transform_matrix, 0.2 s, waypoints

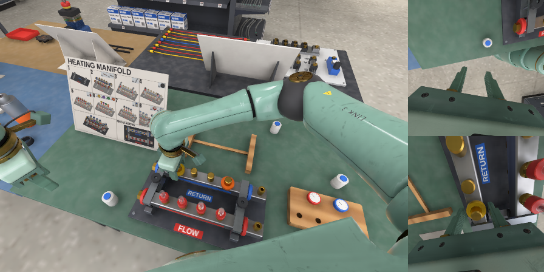R 400 1 88, 0 0 -100, -87 50 -1, 53. L 372 305 221, 0 0 -100, -82 -58 0, 41. Base. Camera 106 -17 631, 59 -14 -79, -23 -97 0
right matrix: -0.501 -0.865 0.005 0.400 -0.865 0.501 -0.005 0.001 0.002 -0.007 -1.000 0.088; gripper: 0.053
left matrix: 0.579 -0.816 -0.001 0.372 -0.816 -0.579 0.001 0.305 -0.001 0.000 -1.000 0.221; gripper: 0.041
base: 0.000 0.000 0.000

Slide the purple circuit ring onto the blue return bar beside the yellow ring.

right matrix: -0.502 -0.865 0.005 0.400 -0.865 0.502 -0.005 0.000 0.002 -0.006 -1.000 0.104
left matrix: 0.580 -0.815 -0.001 0.372 -0.815 -0.580 0.001 0.304 -0.002 0.000 -1.000 0.221
base: 0.000 0.000 0.001
